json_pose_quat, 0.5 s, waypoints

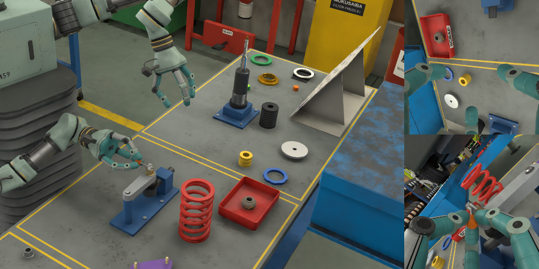R 543 65 136, 99 17 -2, 2 -20 -98, 8, tips 0 -11 146, 11 6 146, -11 6 146. L 521 256 242, 46 4 -88, -73 -55 -41, 69, tips 0 43 146, 37 -21 146, -37 -21 146. Base. Camera 1343 -671 995, -51 64 -57, 75 66 7
{"right": {"position": [0.543, 0.065, 0.136], "rotation": [0.487, -0.589, 0.401, -0.505], "gripper": 0.008, "thumb": [0.000, -0.011, 0.146], "index": [0.011, 0.006, 0.146], "middle": [-0.011, 0.006, 0.146]}, "left": {"position": [0.521, 0.256, 0.242], "rotation": [0.129, -0.858, 0.455, -0.202], "gripper": 0.069, "thumb": [0.000, 0.043, 0.146], "index": [0.037, -0.021, 0.146], "middle": [-0.037, -0.021, 0.146]}, "base": [0.000, 0.000, 0.000]}

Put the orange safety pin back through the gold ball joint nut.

{"right": {"position": [0.556, 0.068, 0.136], "rotation": [0.487, -0.589, 0.402, -0.504], "gripper": 0.000, "thumb": [0.000, -0.001, 0.141], "index": [-0.007, -0.002, 0.135], "middle": [0.008, -0.002, 0.135]}, "left": {"position": [0.521, 0.255, 0.243], "rotation": [0.129, -0.858, 0.455, -0.203], "gripper": 0.070, "index": [0.037, -0.022, 0.146], "middle": [-0.038, -0.021, 0.146]}}
